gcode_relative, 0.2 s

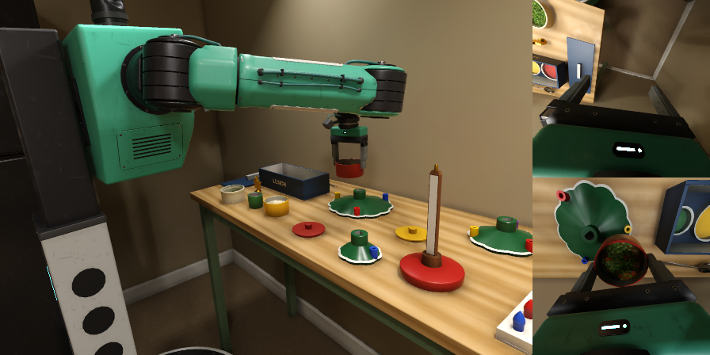R 677 -167 128, 1 0 -100, -10 99 0, 91. L 499 498 329, 0 0 -100, 0 100 0, 110. Base. Camera -183 -828 393, 59 77 -27, 78 -63 -9

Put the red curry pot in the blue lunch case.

T1 G91 G1 X-4.9 Y48.4 Z1.3 A-0.1 B0.0 C5.0 S86.3
T2 G91 G1 X0.0 Y0.3 Z-0.1
